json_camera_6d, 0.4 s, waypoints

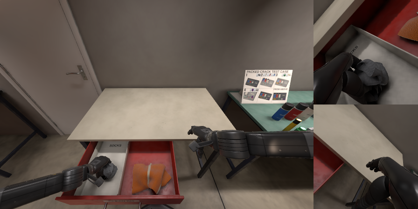R 184 188 506, -1 74 67, -15 -66 73, 96, tips 15 -13 123, 21 106 124, 4 107 125, -12 107 121, -28 105 102. L -294 383 614, 0 78 62, -25 60 -76, 16, tips 15 -30 124, 21 -61 125, 4 -61 125, -13 -56 122, -28 -58 110. Base. Camera 712, 0 -78 -63
{"right": {"position": [0.184, 0.188, 0.506], "rotation": [-0.989, 0.092, -0.116, -0.148, -0.664, 0.733], "gripper": 0.096, "thumb": [0.015, -0.013, 0.123], "index": [0.021, 0.106, 0.124], "middle": [0.004, 0.107, 0.125], "ring": [-0.012, 0.107, 0.121], "little": [-0.028, 0.105, 0.102]}, "left": {"position": [-0.294, 0.383, 0.614], "rotation": [0.968, 0.153, -0.198, -0.250, 0.604, -0.757], "gripper": 0.016, "thumb": [0.015, -0.030, 0.124], "index": [0.021, -0.061, 0.125], "middle": [0.004, -0.061, 0.125], "ring": [-0.013, -0.056, 0.122], "little": [-0.028, -0.058, 0.110]}, "base": [0.000, 0.000, 0.000]}

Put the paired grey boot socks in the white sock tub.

{"right": {"position": [0.184, 0.188, 0.506], "rotation": [-0.989, 0.092, -0.117, -0.148, -0.664, 0.733], "gripper": 0.096, "thumb": [0.015, -0.012, 0.123], "index": [0.021, 0.106, 0.124], "middle": [0.004, 0.107, 0.125], "ring": [-0.013, 0.107, 0.121], "little": [-0.028, 0.105, 0.102]}, "left": {"position": [-0.294, 0.382, 0.616], "rotation": [0.968, 0.153, -0.198, -0.250, 0.603, -0.757], "gripper": 0.015, "thumb": [0.015, -0.031, 0.124], "index": [0.021, -0.060, 0.125], "middle": [0.004, -0.061, 0.125], "ring": [-0.013, -0.056, 0.122], "little": [-0.028, -0.057, 0.110]}, "base": [0.000, 0.000, 0.000]}
